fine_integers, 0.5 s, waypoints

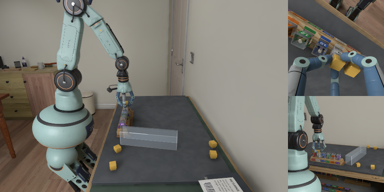R 275 22 97, 1 2 -100, -3 100 2, 24, tips 0 -17 143, 19 8 145, -20 8 145. Base. Camera 392 -961 529, 0 93 -36, 100 0 -2
27498,2184,9710,-461,31332,348,2362,0,-1677,14309,1898,838,14479,-2042,794,14508,0,0,0

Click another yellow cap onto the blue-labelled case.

27451,2229,14226,-463,31327,362,2874,0,-2172,14407,2096,987,14458,-2242,944,14491,-3,-6,0
